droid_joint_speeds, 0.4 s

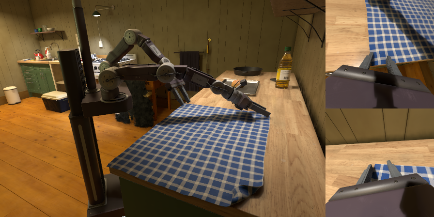R joints 25 79 36 -7 4 6, 751 -506 928, 80 -37 -48, -42 -91 0, 51. L joints -40 41 97 73 15 -91, 453 -221 932, 29 -57 -77, -89 -46 0, 46. Torso joints 640. Camera 52 -1214 1297, 24 90 -35, 96 -28 -5

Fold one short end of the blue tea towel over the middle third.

[0.00, 0.02, -0.02, 0.02, 0.00, -0.01, 0.60, 0.01, 0.01, 0.01, 0.12, 0.01, -0.12, 0.61, 0.000]
